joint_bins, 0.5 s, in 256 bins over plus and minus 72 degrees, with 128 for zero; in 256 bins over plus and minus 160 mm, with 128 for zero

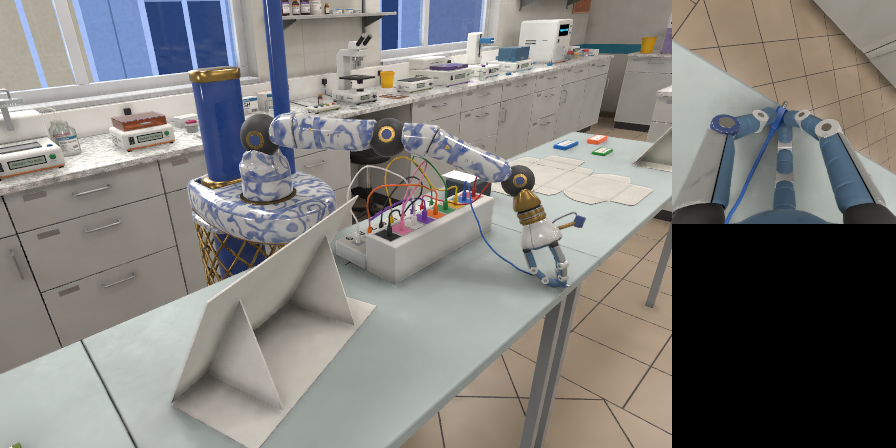R joints -39 85 -25 30 5 42 125, 736 351 17, 53 -2 -85, 7 -100 6, 8, tips 0 -19 147, 7 4 147, -7 6 147. Torso joints 583. Base. Camera 1071 -592 593, -70 58 -42, 65 76 -4

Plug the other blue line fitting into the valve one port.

127 125 127 134 128 126 130 0 128 124 128 128 127 127 128 128 128 128 128 128 128
